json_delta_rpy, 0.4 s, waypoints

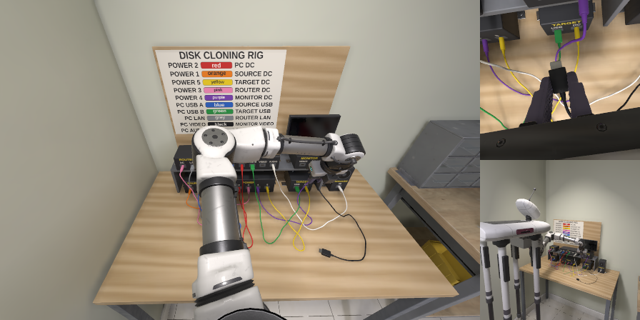R 785 -186 195, 39 11 -91, 28 -96 1, 20. Base. Camera 255 14 672, 78 13 -61, 16 -99 0

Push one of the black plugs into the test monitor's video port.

{"arm": {"position": {"x": 63.1, "y": 18.6, "z": -7.7}, "rotation": {"roll": -0.1, "pitch": -0.5, "yaw": -5.9}, "grip": 0.00}, "base": {"forward": 0.2, "left": 0.5, "turn_left": 0.0}}
